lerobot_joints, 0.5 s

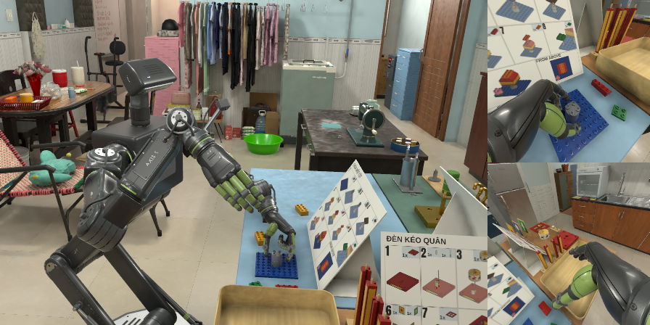R joints 78 53 -33 112 52 -105 97, 528 -295 352, 50 41 -76, 64 -77 0, 96, tips 15 -12 123, 21 106 124, 4 106 125, -13 107 122, -28 104 102. L joints 43 20 -52 102 29 -64 76, 528 -38 36, 3 -61 -79, -100 -6 1, 35, tips 17 -13 124, 16 -80 125, 6 -45 68, -10 -42 60, -22 -40 54. Torso joints 345. Base. Camera 850 -1146 739, -35 88 -33, 92 38 3
{"right_j1.pos": 77.7, "right_j2.pos": 52.9, "right_j3.pos": -32.8, "right_j4.pos": 112.0, "right_j5.pos": 52.1, "right_j6.pos": -104.7, "right_j7.pos": 96.5, "right_grip.pos": 100, "right_thumb_x.pos": 15.0, "right_thumb_y.pos": -12.1, "right_thumb_z.pos": 123.1, "right_index_x.pos": 21.1, "right_index_y.pos": 105.7, "right_index_z.pos": 124.2, "right_middle_x.pos": 4.0, "right_middle_y.pos": 106.3, "right_middle_z.pos": 125.3, "right_ring_x.pos": -12.5, "right_ring_y.pos": 106.7, "right_ring_z.pos": 121.6, "right_little_x.pos": -28.1, "right_little_y.pos": 104.4, "right_little_z.pos": 102.2, "left_j1.pos": 43.0, "left_j2.pos": 20.3, "left_j3.pos": -51.7, "left_j4.pos": 102.1, "left_j5.pos": 28.6, "left_j6.pos": -64.4, "left_j7.pos": 75.7, "left_grip.pos": 36, "left_thumb_x.pos": 16.6, "left_thumb_y.pos": -12.5, "left_thumb_z.pos": 124.0, "left_index_x.pos": 16.2, "left_index_y.pos": -79.8, "left_index_z.pos": 125.4, "left_middle_x.pos": 6.0, "left_middle_y.pos": -44.6, "left_middle_z.pos": 68.5, "left_ring_x.pos": -10.1, "left_ring_y.pos": -41.6, "left_ring_z.pos": 59.6, "left_little_x.pos": -22.0, "left_little_y.pos": -40.3, "left_little_z.pos": 54.4, "t1.pos": 345.2, "forward.pos": 0.0, "left.pos": 0.0, "turn_left.pos": 0.0}

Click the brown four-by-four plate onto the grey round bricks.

{"right_j1.pos": 77.7, "right_j2.pos": 52.9, "right_j3.pos": -32.8, "right_j4.pos": 112.0, "right_j5.pos": 52.1, "right_j6.pos": -104.7, "right_j7.pos": 96.5, "right_grip.pos": 100, "right_thumb_x.pos": 14.9, "right_thumb_y.pos": -12.0, "right_thumb_z.pos": 123.1, "right_index_x.pos": 21.1, "right_index_y.pos": 105.6, "right_index_z.pos": 124.3, "right_middle_x.pos": 3.9, "right_middle_y.pos": 106.3, "right_middle_z.pos": 125.3, "right_ring_x.pos": -12.6, "right_ring_y.pos": 106.7, "right_ring_z.pos": 121.6, "right_little_x.pos": -28.2, "right_little_y.pos": 104.3, "right_little_z.pos": 102.2, "left_j1.pos": 44.7, "left_j2.pos": 20.2, "left_j3.pos": -50.8, "left_j4.pos": 103.5, "left_j5.pos": 30.0, "left_j6.pos": -67.1, "left_j7.pos": 75.9, "left_grip.pos": 35, "left_thumb_x.pos": 15.5, "left_thumb_y.pos": -12.8, "left_thumb_z.pos": 124.0, "left_index_x.pos": 15.7, "left_index_y.pos": -79.6, "left_index_z.pos": 125.5, "left_middle_x.pos": 6.0, "left_middle_y.pos": -43.5, "left_middle_z.pos": 74.0, "left_ring_x.pos": -10.1, "left_ring_y.pos": -40.7, "left_ring_z.pos": 64.8, "left_little_x.pos": -22.0, "left_little_y.pos": -40.3, "left_little_z.pos": 57.4, "t1.pos": 345.2, "forward.pos": 0.1, "left.pos": -0.1, "turn_left.pos": 0.0}
